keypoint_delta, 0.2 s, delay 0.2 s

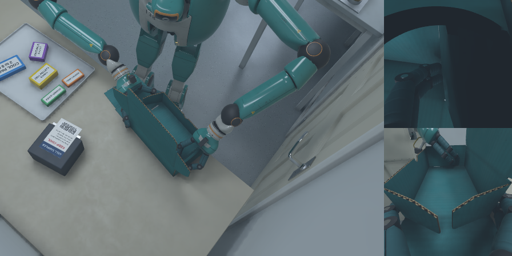R 25 1087 566, 62 34 -71, -75 -2 -67, 126, tips 0 -88 137, 12 85 139, -12 83 141. L 152 1078 381, -55 70 -45, 69 7 -72, 19, tips 0 19 146, 12 -19 146, -12 -16 146. Base. Camera 1963, 15 89 42, 99 -17 0

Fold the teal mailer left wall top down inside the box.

R501500498500501501500500501t500504503i500499501m500496502 L499500501488499512510502489t500489496i500505500m500507498 B500500500
